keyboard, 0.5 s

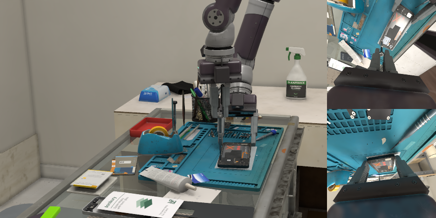R 177 461 1357, -12 80 -59, 98 0 -19, 74. L 121 348 1237, 0 100 0, 100 0 7, 14. Base. Camera 486, -1 26 96, 100 3 0

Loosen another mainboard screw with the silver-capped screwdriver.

R> x6 L> r4 q24 x14
